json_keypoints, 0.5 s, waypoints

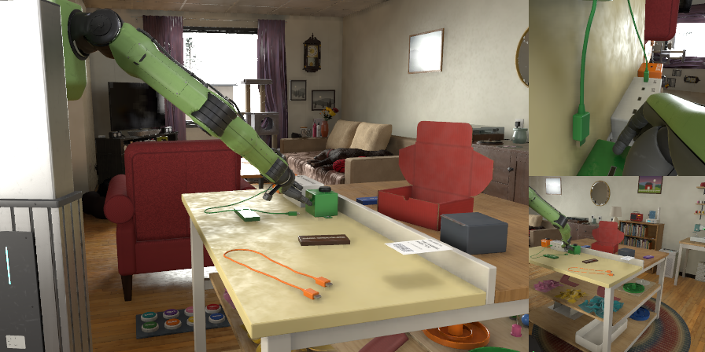R 387 -662 45, 32 -74 -60, 91 42 -4, 19, tips 16 23 124, 16 70 125, 7 44 67, -10 42 60. Base. Camera -1146 -687 387, 98 10 -17, 10 -99 -1
{"arm": {"points": [349.0, -574.0, 117.2, 369.2, -670.6, 46.1, 404.7, -654.0, 44.6], "thumb": [15.7, 22.7, 124.4], "index": [15.5, 69.8, 125.3], "middle": [6.6, 44.0, 67.5], "ring": [-10.2, 42.2, 59.9]}, "base": [0.0, 0.0, 0.000]}

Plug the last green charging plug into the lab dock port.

{"arm": {"points": [340.2, -561.7, 120.5, 360.7, -652.6, 42.6, 395.0, -636.5, 42.1], "thumb": [14.7, 23.7, 124.3], "index": [14.7, 69.5, 125.4], "middle": [6.6, 43.2, 74.3], "ring": [-10.1, 40.2, 66.4]}, "base": [-0.1, 0.0, 0.000]}
